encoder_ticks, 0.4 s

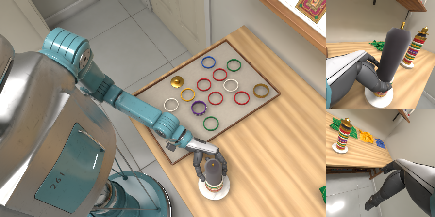R joints 42 48 -26 103 49 -81 20, 526 -316 306, 0 0 -100, 99 15 0, 96, tips 15 -12 123, 21 106 124, 4 106 125. L joints -14 12 -8 107 11 -27 63, 431 180 104, 46 -66 -60, -82 -57 0, 35, tips 16 -13 124, 15 -82 125, 6 -44 65. Torso joints 437. Base. Camera 536 -84 1119, -31 38 -87, 91 38 -15
2531,2591,1753,3225,2601,1124,2271,96,15,-12,123,21,106,124,4,106,125,1885,2190,1961,3262,2178,1746,2770,35,16,-13,124,15,-82,125,6,-44,65,437,0,0,2048

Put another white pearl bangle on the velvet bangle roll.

2530,2591,1753,3225,2601,1124,2271,96,15,-12,123,21,106,124,4,106,125,1886,2189,1961,3259,2177,1747,2769,38,16,-10,124,15,-83,125,6,-44,66,437,0,0,2048
